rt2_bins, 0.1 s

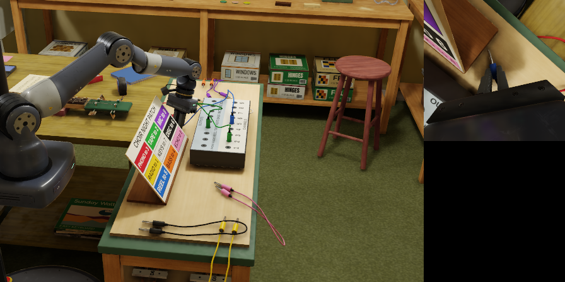R 451 435 31, -16 -26 -95, -84 55 -1, 13. Base. Camera 772 -1329 998, -9 86 -49, 99 12 2

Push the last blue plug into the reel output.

0 128 128 134 128 128 128 255 128 128 128
